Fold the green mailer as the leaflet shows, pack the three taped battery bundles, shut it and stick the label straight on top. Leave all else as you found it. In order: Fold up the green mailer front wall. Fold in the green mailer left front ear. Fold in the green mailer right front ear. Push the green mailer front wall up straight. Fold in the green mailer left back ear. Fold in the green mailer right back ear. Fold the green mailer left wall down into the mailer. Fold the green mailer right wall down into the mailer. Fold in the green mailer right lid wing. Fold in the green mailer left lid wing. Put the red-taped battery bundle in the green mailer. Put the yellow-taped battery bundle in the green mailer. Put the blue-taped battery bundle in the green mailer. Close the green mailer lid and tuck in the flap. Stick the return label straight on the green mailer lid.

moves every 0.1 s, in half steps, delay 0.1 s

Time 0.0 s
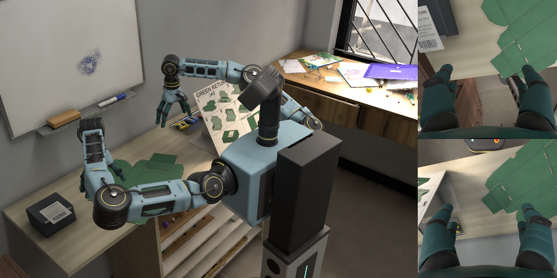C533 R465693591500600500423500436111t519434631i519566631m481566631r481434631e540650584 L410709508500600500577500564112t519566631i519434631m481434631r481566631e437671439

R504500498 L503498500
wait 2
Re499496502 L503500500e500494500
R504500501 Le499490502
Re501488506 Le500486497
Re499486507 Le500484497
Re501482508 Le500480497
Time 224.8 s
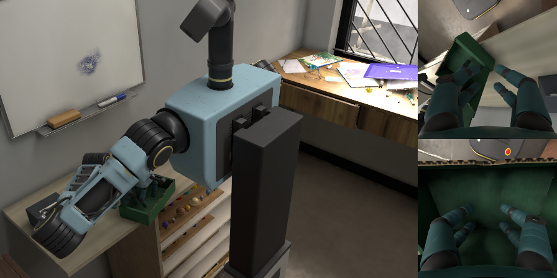C533 R438746531496600502461500408044t518469631i519530631m481530631r481469631e510677557 L423720501509593535410523462024t518520631i519480631m481479631r481520631e416659407

Ri500505501 L512506526504452493500
Ri500506501 L508508528502452494500e514530517
L504508529502452494500m500497501
L500508531502450494500
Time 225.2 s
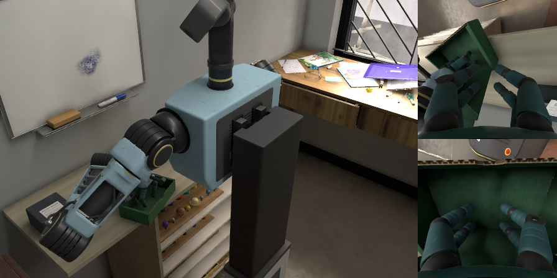C533 R438746531496600502461500408044t519470631i519530631m481530631r481469631e511677557 L424721505503592538425527440024t518520631i519480631m481479631r481520631e419664408

L496508533504450493500
L490510536505452494500
L481510539506462502500
L473510542506472508500
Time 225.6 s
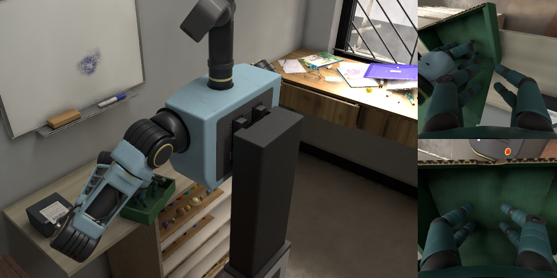C533 R438746531496600502461500408044t519470631i519530631m481530631r481469631e511677557 L423723510495592540445531422024t518520631i519480631m481480631r481520631e422669411

L476508532
Rt500501500
Lm500498501
hold
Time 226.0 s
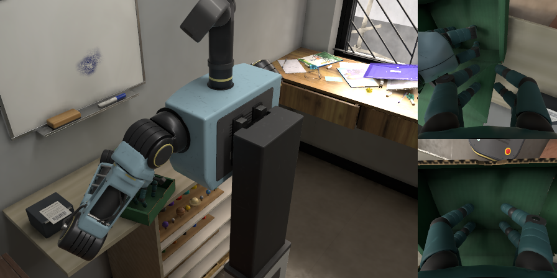C533 R438746531496600502461500408044t519470631i519530631m481530631r481469631e511677557 L420724515488590541452531418024t518520631i519480631m481480631r481520631e424673416

hold
hold
L504500498
Rt499500500 L523496482498504496500m500497501
Ri500506502 L544492463496512492500
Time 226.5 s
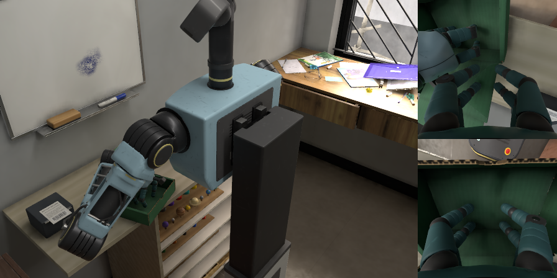C533 R438746531496600502461500408044t519470631i519530631m481530631r481469631e511677557 L420724515488590542452531418024t518520631i519480631m481480631r481520631e424673416

L546492455495524493500m500497500
Rt500500501 L533492454494534498500
L516492462493542502500e473458473
L505492465493544505500m500500499
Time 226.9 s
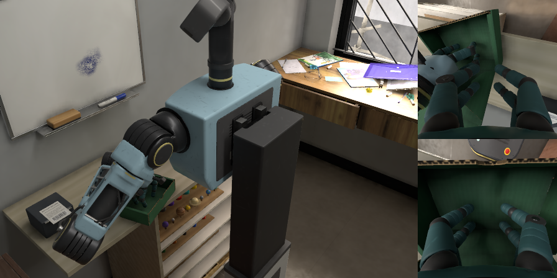C533 R438746531496600501461500408044t518470631i519530631m481530631r481469631e511677557 L426722508496591541442531424024t518520631i519480631m481478631r481520631e423670410

L498490467495546506500
L495488465496546505500m500501500
L488486464498546506500m500501500
Rt500499500 L484484463498544506500m500502500
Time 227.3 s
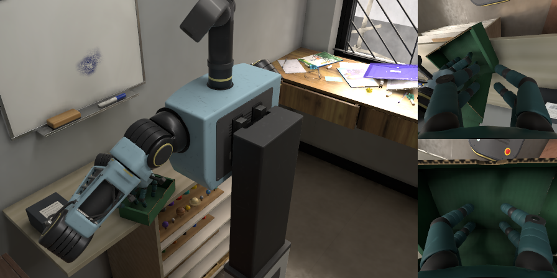C533 R438746531496600501461500408044t519470631i519530631m481530631r481469631e511677557 L426721502503592538424527441024t518520631i519480631m481478631r481520631e419663406

Ri500506501 L481484461498544506500
L481484463498542506500m500501500
Rt500499501 L488488474497532503500
hold
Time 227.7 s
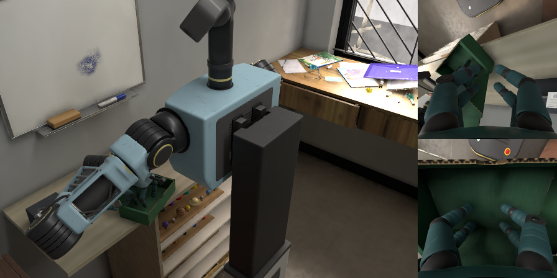C533 R438746531496600501461500408044t519470631i519530631m481530631r481469631e511677557 L423718496509593536411523461024t518520631i519480631m481480631r481520631e416654402

L498498496
Ri500507501
hold
hold
R503504503502500507500 L483498504495508503500
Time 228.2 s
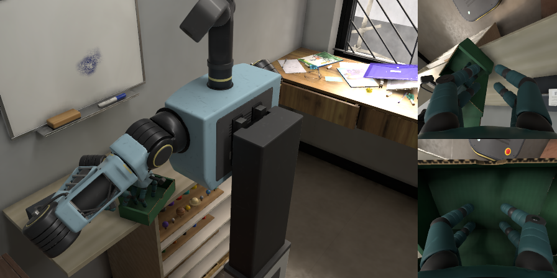C533 R438746531496600502461500408044t519470631i519530631m481530631r481469631e510677557 L423718495510593535409523466024t518520631i519480631m481480631r481520631e415652401

R502494504504500511500 L465494507492516504500
R495490506507500516500 L450492510488524505500
R485490511507502519500i500505501 L447490510486526504500
R476492522506512515500i500498500 L447490510486528504500
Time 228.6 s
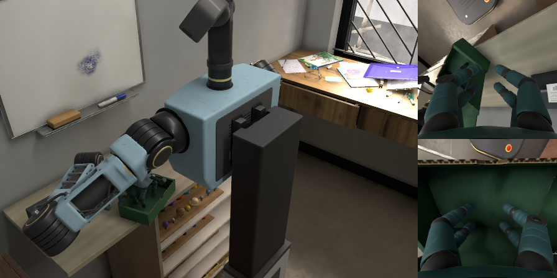C533 R438746531492600504461500408049t519469632i519535632m481530631r481469631e512678558 L418717496511594531406521471024t518520631i519480631m481480631r481520631e414653404

R470496532504524508500t500500499i500495499 L448490509486528504500
R467498540502534504500 L448490509486528507500
R464498543502538501500i500496499 L450492510488526505500
R463498545500536500500 L465494507491518505500
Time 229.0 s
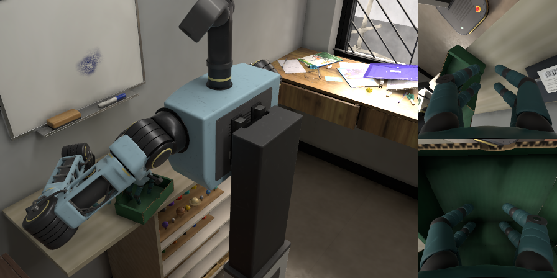C533 R433745536487599507452500412047t519469631i519533631m481530631r481469631e511677558 L409716497513597521403517485024t518520631i519480631m481480631r481520631e411655410

R461498543500530500500
R460498542
R466494534502510501500
R494466510 L503498500500500500500
